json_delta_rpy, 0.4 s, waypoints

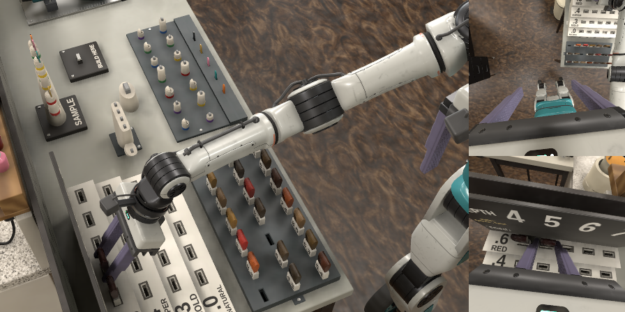R 754 -376 888, 52 -10 -85, -18 -98 0, 43. L 372 12 1297, 0 0 -100, 0 -100 0, 128. Camera 869 206 1991, -33 -48 -81, -83 56 1

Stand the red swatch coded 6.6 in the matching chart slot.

{"right": {"position": {"x": -96.1, "y": -7.5, "z": 43.7}}, "left": {"position": {"x": -0.1, "y": -0.2, "z": 0.0}}}
